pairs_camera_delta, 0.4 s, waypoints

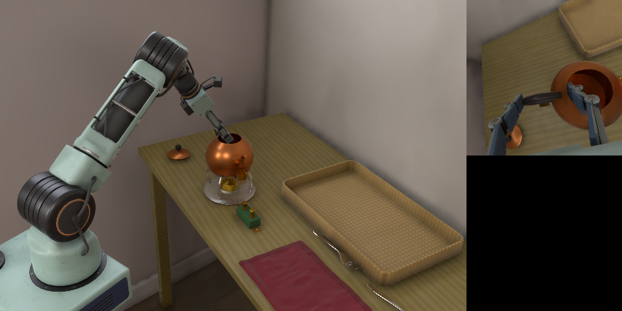R -37 -81 1617, 46 57 68, 41 54 -73, 91. Base. Camera 935, 1 -86 -51

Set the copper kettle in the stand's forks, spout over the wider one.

position x=+0 y=+1 z=+0 rotation rx=+0.4 ry=+0.0 rz=+0.0 grip=+15 | base forward=+0 left=+0 turn_left=+0.0
